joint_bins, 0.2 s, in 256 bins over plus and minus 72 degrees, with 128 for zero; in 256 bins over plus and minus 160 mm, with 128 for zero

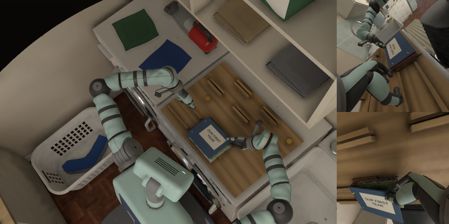R joints 102 40 -88 80 -59 80 -96, 474 68 928, -54 82 -17, -4 -22 -97, 0, tips 15 33 104, 20 43 106, 5 44 106. L joints 54 100 -38 115 145 -70 -28, 440 312 942, 0 1 -100, -29 96 1, 18, tips 14 -18 90, 14 -61 91, 6 -36 63. Torso joints 168. Base. Camera 144 -268 2485, 13 36 -92, 78 -61 -13

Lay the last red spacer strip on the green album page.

135 128 124 131 122 126 136 0 127 123 133 129 131 130 128 128 128 133 116 126 131 123 123 131 57 128 128 128 128 128 128 128 128 128 128 128 128 128
